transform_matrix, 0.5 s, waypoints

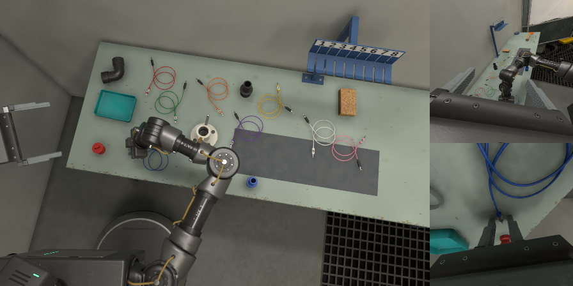R 503 -87 16, -5 50 -87, -99 -10 0, 26. L 445 -18 504, 31 -88 -36, -91 -17 -37, 110. Base. Camera 242 -413 1251, 23 0 -97, 1 -100 0
right matrix: 0.089 -0.995 -0.051 0.503 -0.861 -0.102 0.498 -0.087 -0.501 0.000 -0.866 0.016; gripper: 0.026
left matrix: -0.264 -0.915 0.306 0.445 -0.440 -0.168 -0.882 -0.018 0.859 -0.367 -0.358 0.504; gripper: 0.110
base: 0.000 0.000 0.000

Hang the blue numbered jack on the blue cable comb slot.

right matrix: 0.085 -0.995 -0.045 0.503 -0.858 -0.096 0.504 -0.087 -0.506 -0.004 -0.863 0.016; gripper: 0.000
left matrix: -0.264 -0.915 0.305 0.444 -0.440 -0.168 -0.882 -0.019 0.858 -0.367 -0.358 0.504
